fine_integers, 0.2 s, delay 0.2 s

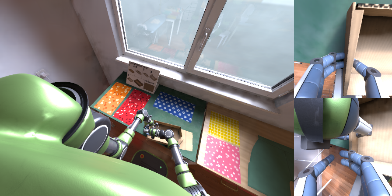R 312 139 96, 0 51 -86, 22 -84 -50, 14, tips 0 -30 146, 12 0 142, -12 1 142. L 365 151 28, -20 -5 -98, 15 -99 2, 3, tips 0 18 146, 12 -3 140, -12 -1 139. Base. Camera 93 32 1010, 50 25 -83, 45 -89 0
31238,13913,9632,-25912,-2841,-828,1374,0,-3027,14568,1152,33,14151,-1152,82,14191,36509,15132,2798,30810,2326,-3174,342,0,1823,14627,1152,-325,14047,-1151,-134,13872,0,0,0

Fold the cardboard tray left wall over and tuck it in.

31301,14190,9505,-25884,-2827,-817,1406,0,-3023,14545,1151,94,14221,-1152,114,14197,36396,15142,2032,30908,2368,-3239,0,0,357,14207,1151,499,13726,-1152,1213,13183,-8,2,1
